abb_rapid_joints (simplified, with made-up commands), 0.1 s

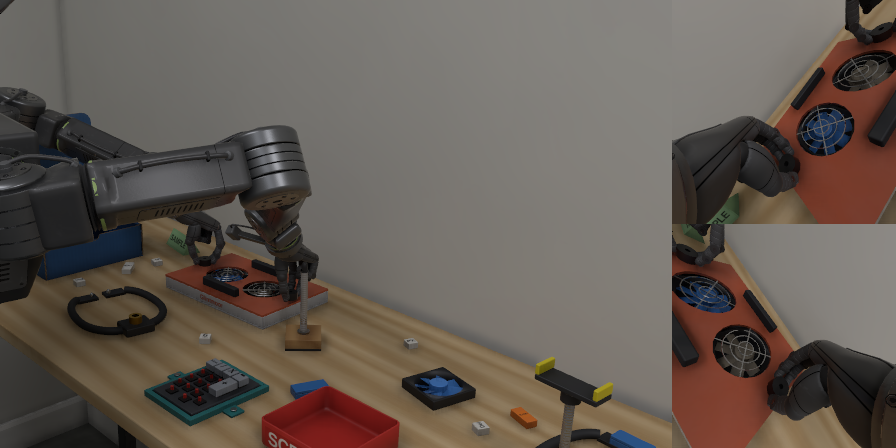R joints 99 21 -124 89 64 -34 60, 590 -28 41, -1 -1 -100, 88 48 -1, 19, tips 13 23 104, 21 55 105, 5 55 105, -8 34 49, -18 33 44. L joints 88 54 -108 109 47 -53 67, 544 205 43, -1 0 -100, -99 11 1, 18, tips 11 -23 104, 21 -53 105, 5 -55 105, -8 -34 49, -17 -34 44. Torso joints 670. Base. Camera -202 -1167 629, 59 75 -31, 79 -61 3
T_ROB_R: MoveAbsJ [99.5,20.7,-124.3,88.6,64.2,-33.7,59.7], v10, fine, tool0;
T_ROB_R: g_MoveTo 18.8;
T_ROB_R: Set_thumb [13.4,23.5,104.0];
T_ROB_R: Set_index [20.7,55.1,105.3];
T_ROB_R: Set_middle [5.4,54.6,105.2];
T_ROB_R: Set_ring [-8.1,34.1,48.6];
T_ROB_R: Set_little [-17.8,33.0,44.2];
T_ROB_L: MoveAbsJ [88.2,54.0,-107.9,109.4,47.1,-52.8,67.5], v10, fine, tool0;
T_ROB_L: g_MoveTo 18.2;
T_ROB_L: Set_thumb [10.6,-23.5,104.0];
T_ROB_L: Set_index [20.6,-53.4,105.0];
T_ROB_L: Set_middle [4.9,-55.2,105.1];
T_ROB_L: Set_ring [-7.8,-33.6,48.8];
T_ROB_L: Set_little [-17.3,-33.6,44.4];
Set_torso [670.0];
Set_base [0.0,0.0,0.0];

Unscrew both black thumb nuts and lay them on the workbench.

T_ROB_R: MoveAbsJ [94.5,24.2,-117.9,81.6,95.3,-28.1,4.6], v300, fine, tool0;
T_ROB_R: g_MoveTo 4.3;
T_ROB_R: Set_thumb [14.1,38.6,99.7];
T_ROB_R: Set_index [19.1,45.8,102.7];
T_ROB_R: Set_middle [4.6,47.1,101.7];
T_ROB_R: Set_ring [-8.2,34.9,47.2];
T_ROB_R: Set_little [-17.7,33.9,43.6];
T_ROB_L: MoveAbsJ [85.9,46.3,-105.1,108.8,42.9,-76.4,98.5], v400, fine, tool0;
T_ROB_L: g_MoveTo 3.2;
T_ROB_L: Set_thumb [14.6,-37.5,100.0];
T_ROB_L: Set_index [19.0,-45.4,102.6];
T_ROB_L: Set_middle [4.7,-47.0,102.7];
T_ROB_L: Set_ring [-8.8,-34.6,47.8];
T_ROB_L: Set_little [-17.5,-33.9,43.5];
Set_base [-0.1,0.0,0.0];
